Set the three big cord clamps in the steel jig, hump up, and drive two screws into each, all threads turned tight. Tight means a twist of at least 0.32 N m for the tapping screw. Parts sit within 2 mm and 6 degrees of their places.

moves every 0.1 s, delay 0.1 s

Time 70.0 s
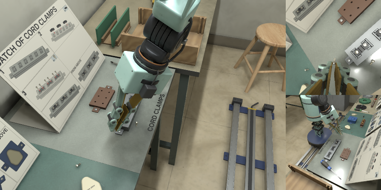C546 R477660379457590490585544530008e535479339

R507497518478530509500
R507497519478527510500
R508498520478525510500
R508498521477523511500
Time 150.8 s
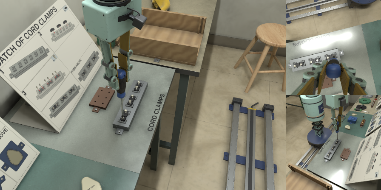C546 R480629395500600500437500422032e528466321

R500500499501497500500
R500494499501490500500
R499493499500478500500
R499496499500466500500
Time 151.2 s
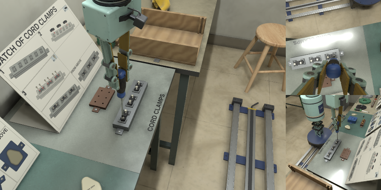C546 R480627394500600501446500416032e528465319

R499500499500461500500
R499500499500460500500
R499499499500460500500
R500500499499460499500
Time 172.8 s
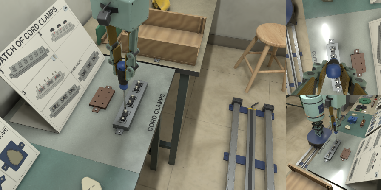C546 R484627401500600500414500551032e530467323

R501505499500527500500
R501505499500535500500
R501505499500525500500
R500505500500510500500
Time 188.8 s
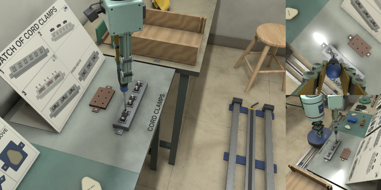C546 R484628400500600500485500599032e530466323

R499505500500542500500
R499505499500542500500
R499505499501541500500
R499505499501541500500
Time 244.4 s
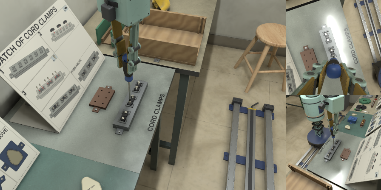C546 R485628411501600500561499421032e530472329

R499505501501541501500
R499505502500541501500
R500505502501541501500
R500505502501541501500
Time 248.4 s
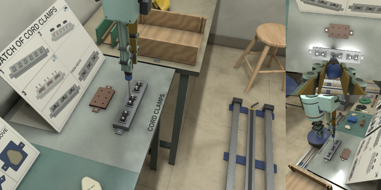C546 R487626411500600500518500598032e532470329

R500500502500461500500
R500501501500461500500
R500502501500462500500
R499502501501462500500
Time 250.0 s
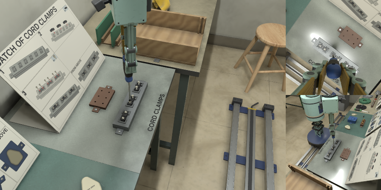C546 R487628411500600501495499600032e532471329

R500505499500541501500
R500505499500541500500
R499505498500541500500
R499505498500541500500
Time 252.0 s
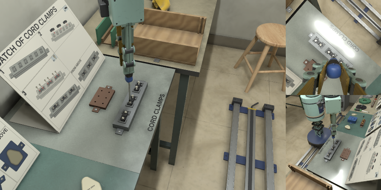C546 R485628411501600500522500402032e530472329

R500505502500542501500
R500505502501541501500
R500505501501541501500
R501505501501539500500
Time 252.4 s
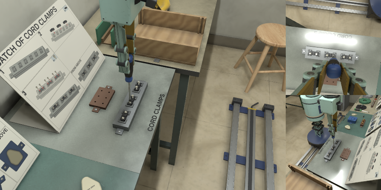C546 R485628412500600500455500411032e531472330

R501505501501525500500
hold
hold
hold
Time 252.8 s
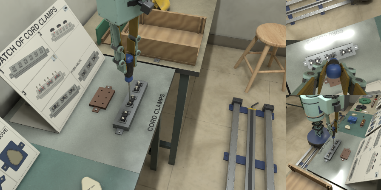C546 R485628412500600500432500427032e531472330

R500499499500496500500
R499494499500488500500
R499493499500476500500
R499496499500465500500
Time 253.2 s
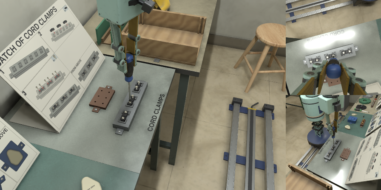C546 R485627412500600500442500418032e531471329

R499500499500460500500
R500500498500459500500
R500500498500460500500
R500500498500460500500
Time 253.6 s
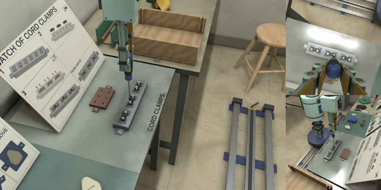C546 R485627411500600500500500400032e531471329

R500500498500460499500
R501499498500461499500
R501499499500462500500
R501499499500461500500
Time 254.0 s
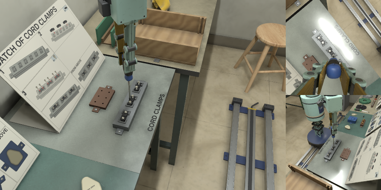C546 R485627411501600500551500414032e531471328

R501500499500461500500
R501500499500461500500
R502500500500460500500
R502500500500460500500
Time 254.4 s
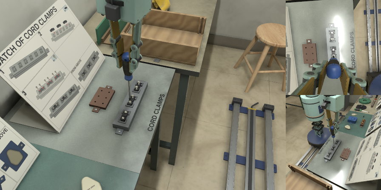C546 R486627410500600501594500465032e531470328

R502500499500460499500
R502499499500460499500
R501499500500461499500
R501500501500461500500
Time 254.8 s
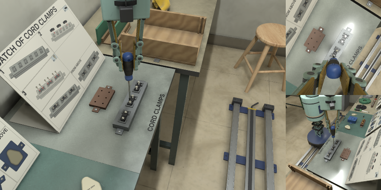C546 R486627410500600501598500518032e532470328

R501500501499461500500
R502500501500461500500
R501500501500461500500
R501500501500461500500
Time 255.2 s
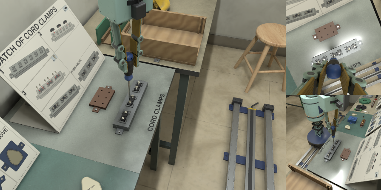C546 R487627410500600500565500576032e532470328

R501500502500461500500
R501499502500461500500
R501499502500461500500
R500500502500461500500
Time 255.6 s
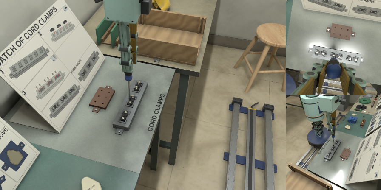C546 R487626411500600500510500599032e532470329

R500501502500461500500
R499501502501462500500
R499501501501461500500
R499502501500460500500
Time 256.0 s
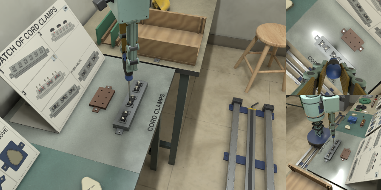C546 R487627412500600500459500591032e532471329

R499502501500460500500
R499503501500471500500
R500506500500490500500
R500507500500510500500
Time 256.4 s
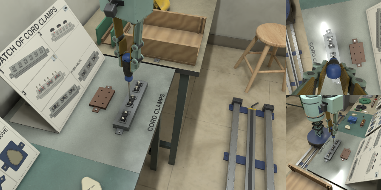C546 R487628412500600500417500555032e531472330

R501504499500528500500
R501505499501537500500
R501505498500540501500
R501505499500541501500
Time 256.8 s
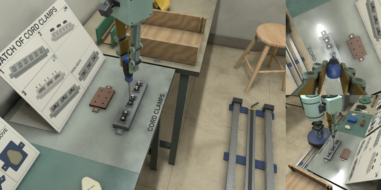C546 R487628412500600500440500580032e531472330

R501505499500542500500
R500505498500542500500
R500505498500541500500
R500505498500541500500
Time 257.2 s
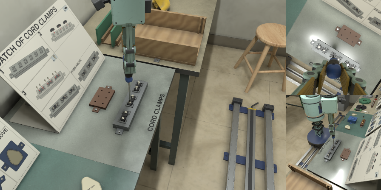C546 R487628411500600501504499600032e532471329

R499505499500542500500
R499505498500542500500
R499505498500541501500
R499505499500541501500
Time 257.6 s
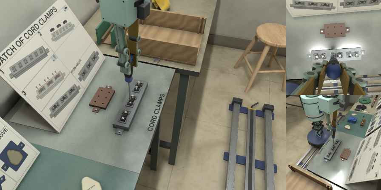C546 R487628411500600501561499580032e531471329

R499505499500541501500
R499505499500541500500
R498505499500542501500
R498505499500542501500
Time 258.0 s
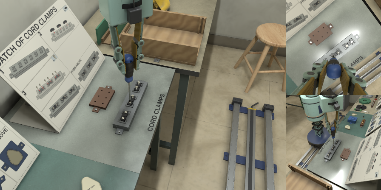C546 R487628410500600501595499531032e531471329

R498505499500541501500
R498505500500541501500
R498505500500541501500
R498505501500541501500
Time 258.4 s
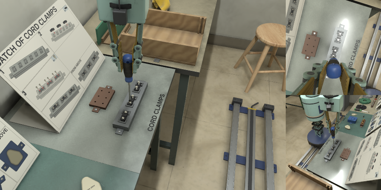C546 R486629410501600500596499470032e530471329

R498505501500541501500
R499505501500541501500
R499505501501542501500
R499505501501542501500
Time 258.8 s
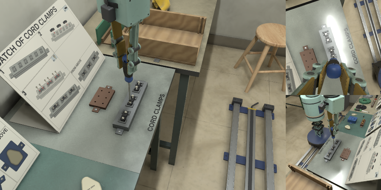C546 R485629411501600500562499421032e530472329

R499505502500541501500
R499505502501541501500
R499505501501541501500
R499505501501541501500
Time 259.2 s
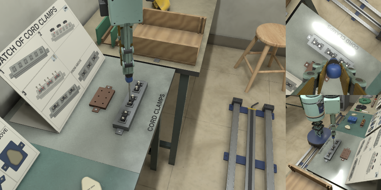C546 R485629411501600499505499400032e530472330

R500505502501542501500
R501505501501542501500
R501505501501541500500
R500505501500531500500
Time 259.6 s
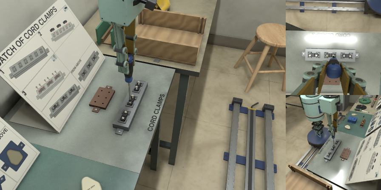C546 R485629412500600500447500415032e531472330

R500505501500514500500
hold
hold
R500504500
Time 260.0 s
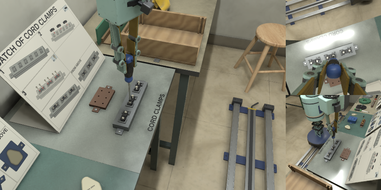C546 R485629412500600500432500427032e531472330

R500499499500496500500
R499494499501488500500
R499493498500476500500
R499496498500465500500
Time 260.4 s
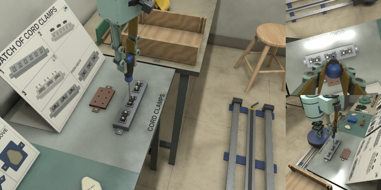C546 R485627412500600500443500418032e531471329

R499500499500460500500
R500500499500460500500
R500500499500460499500
R500500498500460499500
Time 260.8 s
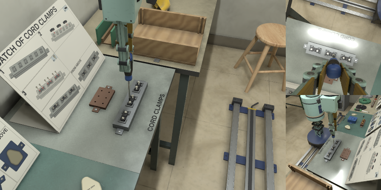C546 R485627411500600500499500400032e531471329

R500500498500461500500
R501500498500461500500
R501499499499461500500
R501499499499461500500
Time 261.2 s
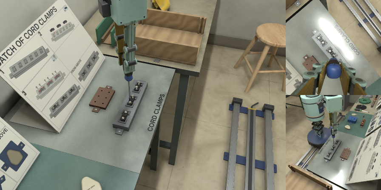C546 R485627410500600500557500418032e531471328

R501500499500461500500
R501500499500461500500
R502499499500461500500
R502500500500461500500
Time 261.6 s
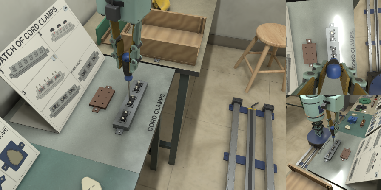C546 R486627410500600500594500465032e531470328

R502500500500461500500
R502500500500461499500
R502499500500461499500
R501500500500461500500
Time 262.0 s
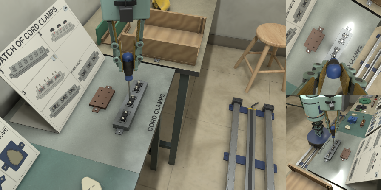C546 R487627410500600500597500524032e532470328

R501500501500461500500
R502500501500461500500
R502499501500461500500
R501500502500461500500
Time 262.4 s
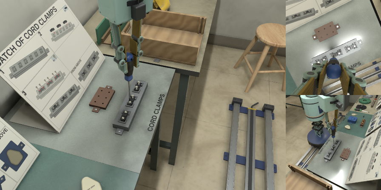C546 R487627410500600500566500575032e532470328

R500500502500461500500
R500500502500461500500
R501499501500462500500
R501500502500461500500
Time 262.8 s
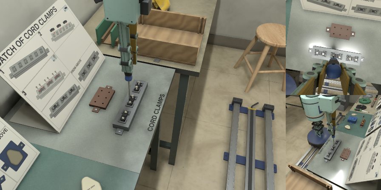C546 R487627411500600500512500599032e532470329

R500501502500461500500
R499501502500461500500
R499501501501461500500
R499501501501461500500
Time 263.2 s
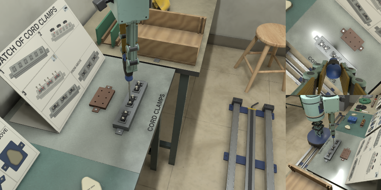C546 R487627412500600500453500588032e532471329

R499502501500461500500
R499503501500469500500
R500506501
R500506500500506500500
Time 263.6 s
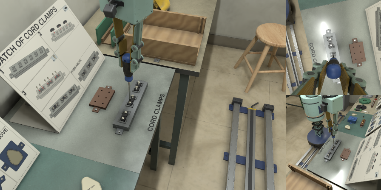C546 R487628412500600500418500557032e532471330

R500504499500525500500
R501505498500536500500
R501505498500540501500
R501505499500541501500
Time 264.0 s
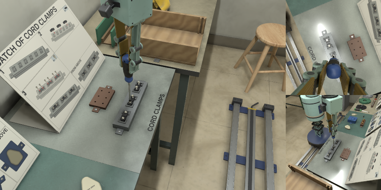C546 R487629412500600501443499582032e532471330

R501505499500541501500
R500505498500542501500
R500505498500542500500
R500505498500542500500
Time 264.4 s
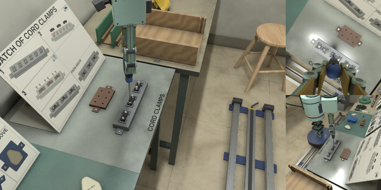C546 R487629411500600501501499600032e532471329

R500505498500541500500
R500505498500541501500
R499505499499542500500
R498505499500542500500
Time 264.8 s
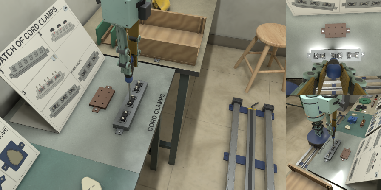C546 R487629411500600501558499582032e531471329

R498505498500541500500
R499505498500541501500
R499505499500541501500
R498505500500541501500
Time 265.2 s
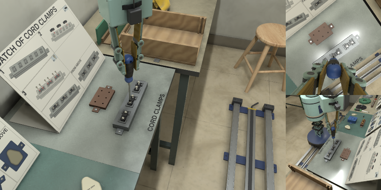C546 R487629410500600501594499534032e531471329

R498505500500541501500
R498505500500542501500
R498505500500542501500
R498505500500541501500
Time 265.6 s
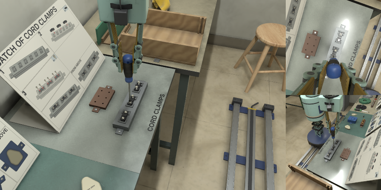C546 R486629410501600500596499473032e530471329

R498505500500541501500
R499505500500541501500
R498505501500541501500
R499505501500542501500
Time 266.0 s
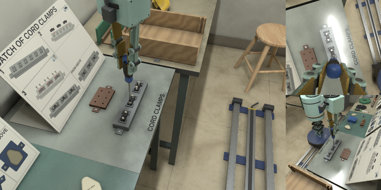C546 R485629411501600500570500428032e530472329

R499505501500542501500
R499505501501541501500
R499505501501541501500
R500505502500541501500
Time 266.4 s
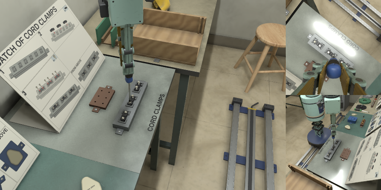C546 R485629411501600500508500400032e530472330

R500505502500541501500
R500505501501542501500
R500505501501542500500
R501505501501534500500
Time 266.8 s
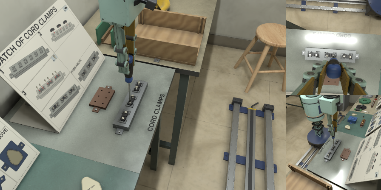C546 R485629412500600500456500410032e530473330

R501505501500518501500
hold
hold
R499505499
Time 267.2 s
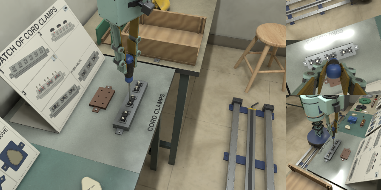C546 R485629412500600500432500427032e531473330

R499502499501499500500
R499496499500493500500
R499493499500483500500
R500494499500471500500
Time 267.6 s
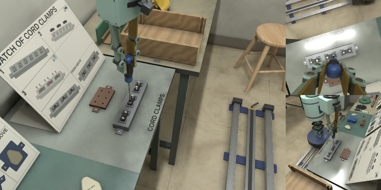C546 R485628412500600500438500421032e531472329

R499499499500463500500
R499501499500460500500
R499500498500459500500
R500499498500460500500
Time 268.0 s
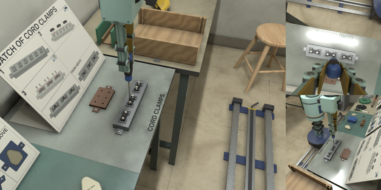C546 R485627412500600500490500400032e531471329

R500499498500460500500
R501500498499460499500
R501500498499460499500
R501500499500459500500
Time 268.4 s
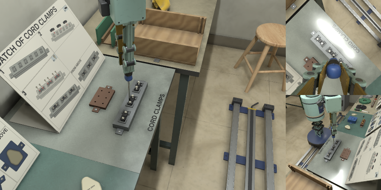C546 R485627411500600500550500413032e531471329

R501499499500459500500
R501500499500460500500
R501500499500461500500
R502500499500461500500
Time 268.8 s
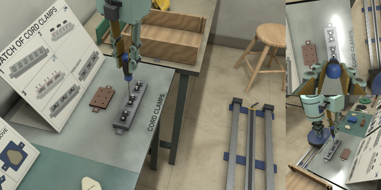C546 R485627410500600500591500459032e531471328

R502499499500461500500
R502500500500461500500
R502499500500461500500
R502500500500461499500
